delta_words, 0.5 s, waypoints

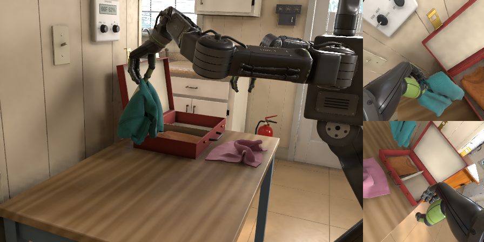R 275 261 1456, 0 100 0, -100 0 -4, 40, tips 15 20 124, 21 74 125, 4 74 125, -13 75 122, -27 76 109. L -119 189 1143, 0 100 -1, 93 0 -37, 0, tips 15 -43 122, 21 -58 125, 4 -56 125, -13 -52 122, -27 -54 109. Base. Camera 461, 1 27 96, 100 -4 0

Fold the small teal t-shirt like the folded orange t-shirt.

R right 0t500500500i500499500m500499500r500500500l500500500 L left 35 down 15 near 21 tipaway 0t502489495i499510496m500504498r500500500
